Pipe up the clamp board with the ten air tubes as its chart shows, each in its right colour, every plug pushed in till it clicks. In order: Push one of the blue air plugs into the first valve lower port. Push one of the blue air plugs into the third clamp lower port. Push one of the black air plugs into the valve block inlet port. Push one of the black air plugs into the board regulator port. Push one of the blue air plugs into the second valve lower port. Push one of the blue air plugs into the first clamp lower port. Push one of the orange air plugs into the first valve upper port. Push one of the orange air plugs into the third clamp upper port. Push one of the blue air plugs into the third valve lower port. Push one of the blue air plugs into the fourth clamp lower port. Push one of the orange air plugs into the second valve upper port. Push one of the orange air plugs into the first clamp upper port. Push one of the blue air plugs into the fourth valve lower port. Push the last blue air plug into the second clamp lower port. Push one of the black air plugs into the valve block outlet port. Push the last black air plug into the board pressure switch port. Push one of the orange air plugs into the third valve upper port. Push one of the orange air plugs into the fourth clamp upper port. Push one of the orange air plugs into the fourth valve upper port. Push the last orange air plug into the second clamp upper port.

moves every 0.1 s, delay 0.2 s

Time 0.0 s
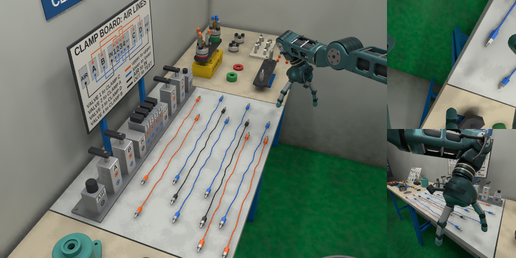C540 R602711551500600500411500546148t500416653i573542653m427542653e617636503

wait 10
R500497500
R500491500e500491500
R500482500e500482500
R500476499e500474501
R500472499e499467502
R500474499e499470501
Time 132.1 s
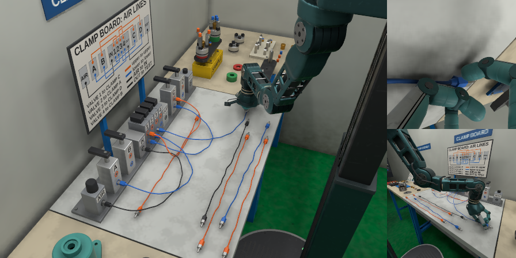C540 R563746583518582555525443578032t500529605i519511636m481511636e572679501

Rt500501502i489494491m511493491
Ri490495492m509495492
Rt500499498i490495494m509495494
Rm509495495
hold
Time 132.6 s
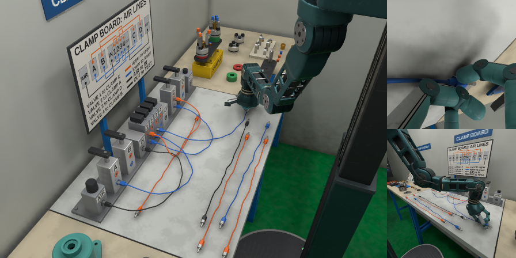C540 R563747583518582555525443578025t500530606i514508635m486508635e572679501

hold
R499492500500498500500
R496485500500496499500t500500501
R491481500500490497500
R486482500500485496500
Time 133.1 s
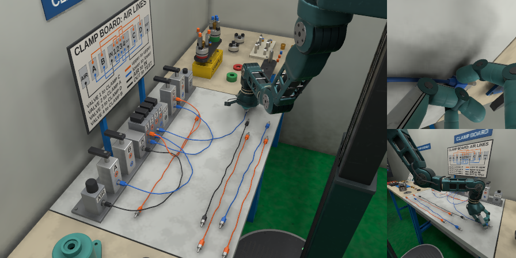C540 R563745583517582555524443578024t500529604i514508636m486508636e572679501

R481484501500482495500
R477485501500482495500
R474486501499482495500
R472487501499482495500
R470488501500482495500
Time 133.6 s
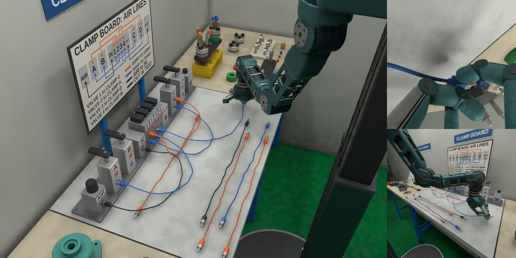C540 R555736583508581558499442581024t500528605i514508636m486508636e569679501

R469488501500483495500
R468488501500482495500
R467488502499482496500
R467489502499482496500
R467489502500482495500
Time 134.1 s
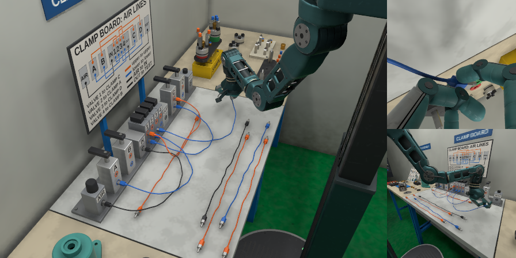C540 R538730584496581558467444576024t500529605i514508636m486508636e562676504

R467489501500482495500
R467489501500482495500
R468490502500482495500
R469491502500482496500
R471492502500482496500
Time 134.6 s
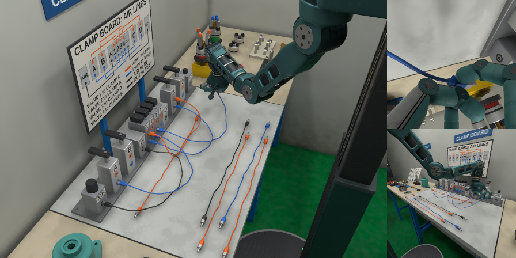C540 R521724585485583554440449561024t500528605i514508636m486508636e553671508

R474492501500482495500
R476492502500482495500
R479494502499483495500
R484496501500486496500
R490497501500489497500
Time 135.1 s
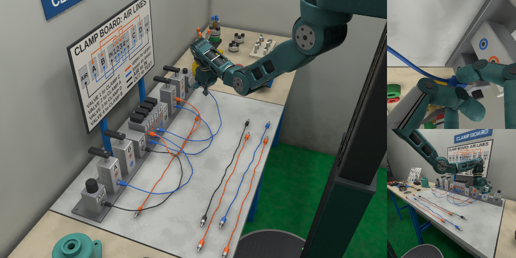C540 R505720585475585547419455537024t500529605i514508636m486508636e545665512

R495498500500493499500
R497498501500496499500
hold
hold
hold
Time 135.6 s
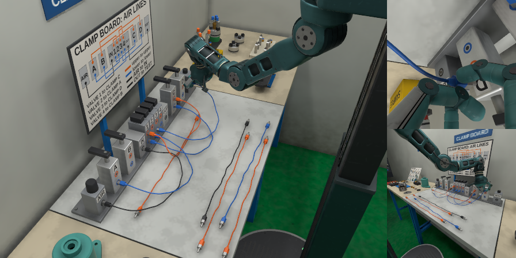C540 R500718586471586542411460522024t500528605i514508636m486508636e542662514

R500502499
R500508499e500509500
R500517500e500518500
R500524500e500523500
R499526501e500522500
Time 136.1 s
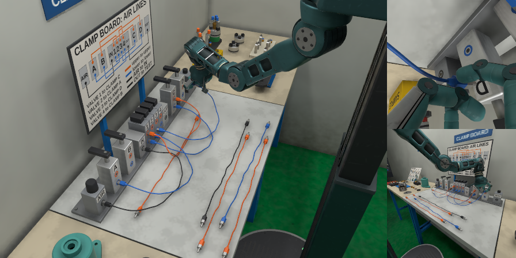C540 R500721585471586542411460522024t500529605i514508636m486508636e542663514

R500526500e500522500
R500522500e501522500
R500519500e501522500
R500513500e500520500
hold
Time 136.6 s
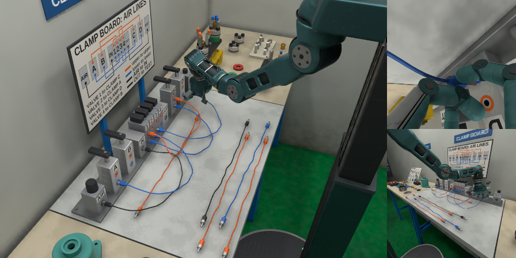C540 R500734586471586542411460522024t500529605i514508636m486508636e542675514

hold
hold
hold
hold
R498500500500499500500
R497500500
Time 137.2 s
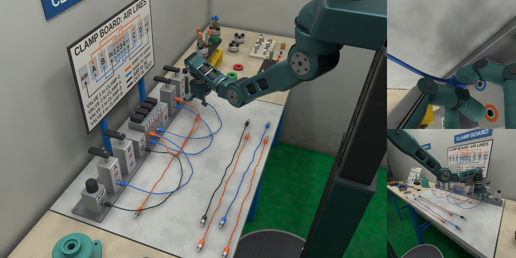C540 R500736586471586542411460522024t500529605i514508636m486508636e542680514

R495500501
R494500502
R492499503
R492499503
R492500503499500499500
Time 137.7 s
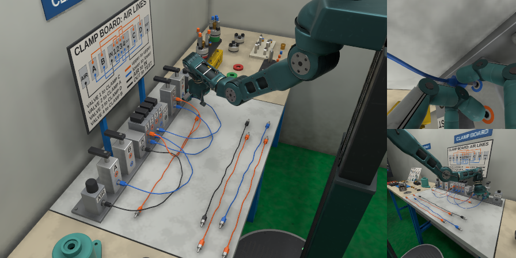C540 R498736586471586542411460521024t500529605i514508636m486508636e540678514

R491500503
R489499504
R488499504
R487498505
R486498505501499501500t500501502
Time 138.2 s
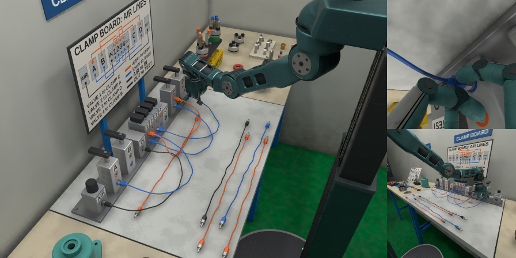C540 R495737588473587541410461522023t500529605i513508635m486508636e537673517

R488498504t500501501
R491498502t500500498
R497498500
R502498498
R505499498
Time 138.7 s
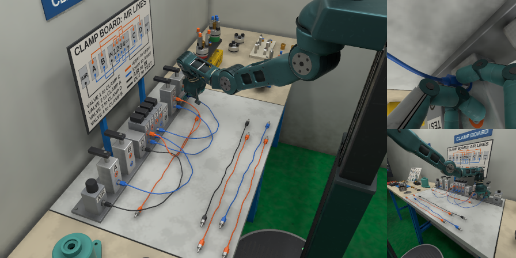C540 R493736588472587541411461522024t500529605i513508635m487508636e535670519

R506500497
hold
hold
R505500498t500500502
Rt500501503
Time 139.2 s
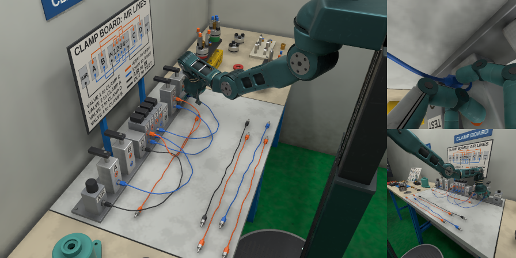C540 R493736588471586541411460521024t500529603i513508636m486508637e537673517

hold
R504501498t500499500
R502501499t500499500i494497496m506497496
R500500500
R500500500
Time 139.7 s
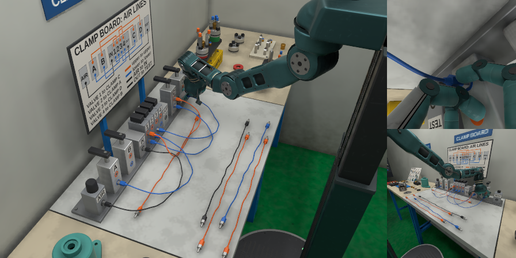C540 R494736588471586541411460521024t500529606i513508636m486508637e537674517

hold
R502500499
R503500499
R506501498
R509501497
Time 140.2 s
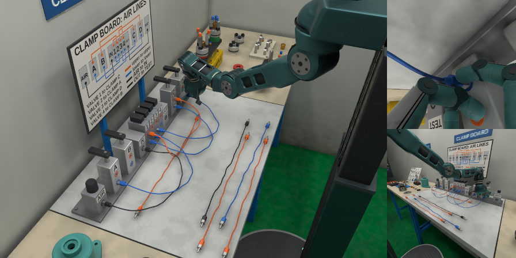C540 R494736588471587541411460521024t500529606i513508636m486508637e536673517

R512502496
R512502496
R509502497
R504501498
Rt500499501
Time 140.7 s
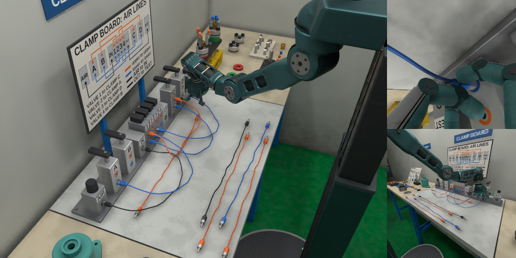C540 R497737587472587541411461521020t500528606i511506634m488507636e539677516

hold
hold
Rt500500499i499500500m501500500
R498500501t500502499
R495500502
R491500503
